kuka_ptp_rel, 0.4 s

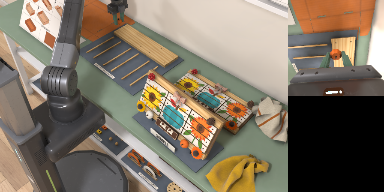R joints -32 63 48 -1 69 125, 674 305 109, 0 -1 -100, 100 -5 1, 36. Torso joints 494. Base. Camera -407 -930 1229, 49 48 -73, 68 -73 -2

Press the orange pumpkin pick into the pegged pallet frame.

PTP_REL {A1 6.01, A2 -6.60, A3 12.30, A4 -0.06, A5 -5.74, A6 -5.92}
GRIP(0.0)
